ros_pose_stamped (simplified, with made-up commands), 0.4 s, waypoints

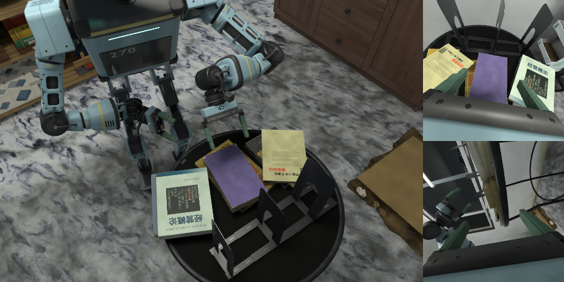R 312 49 24, 82 57 0, 0 -1 -100, 110. L 548 187 187, 75 4 -67, 5 -100 0, 110. Base. Camera 1188 -82 1100, -57 19 -80, 35 94 -3
right_pose: {position: {x: 0.3124, y: 0.0487, z: 0.0241}, orientation: {x: -0.630, y: 0.324, z: -0.329, w: 0.625}}
right_gripper: {position: 0.1100}
left_pose: {position: {x: 0.5481, y: 0.1868, z: 0.1867}, orientation: {x: -0.912, y: -0.021, z: -0.409, w: 0.010}}
left_gripper: {position: 0.1100}
base: {forward: 0.0000, left: 0.0000, turn_left: 0.000}

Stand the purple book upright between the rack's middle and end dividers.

right_pose: {position: {x: 0.3127, y: 0.0489, z: 0.0245}, orientation: {x: -0.631, y: 0.323, z: -0.328, w: 0.625}}
left_pose: {position: {x: 0.5704, y: 0.1871, z: 0.1517}, orientation: {x: -0.938, y: -0.049, z: -0.344, w: 0.014}}
left_gripper: {position: 0.0677}
base: {forward: 0.0000, left: 0.0003, turn_left: 0.000}
